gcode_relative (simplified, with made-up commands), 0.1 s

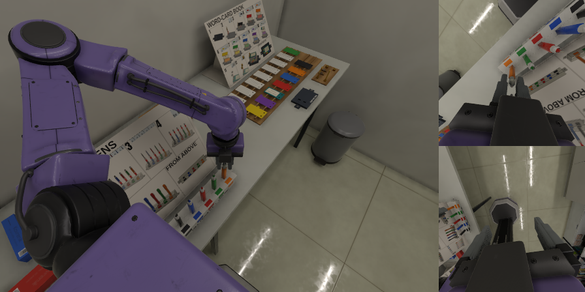R 380 -188 416, 0 0 -100, 0 -100 0, 94. L 385 225 127, 0 -1 -100, -58 82 0, 21. Base. Head 36 54. Camera 109 43 673, 48 35 -81, 59 -81 0

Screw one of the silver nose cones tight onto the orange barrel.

T2 G91 G1 X0.0 Y0.0 Z0.0 A0.2 B0.1 C10.9 S21.4
